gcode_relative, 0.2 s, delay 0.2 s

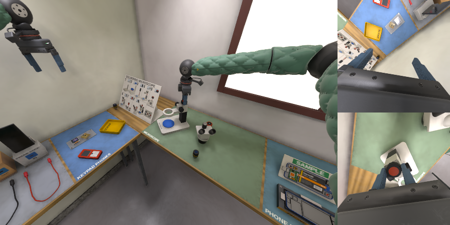R 781 -93 191, 0 0 -100, -100 -3 0, 40. L 703 579 415, 0 0 -100, 0 100 0, 110. Base. Head 0 37. Camera 150 5 579, 79 0 -61, 1 -100 0

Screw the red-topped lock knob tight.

T1 G91 G1 X-0.3 Y-0.1 Z0.4 A0.0 B0.0 C18.5 S52.6
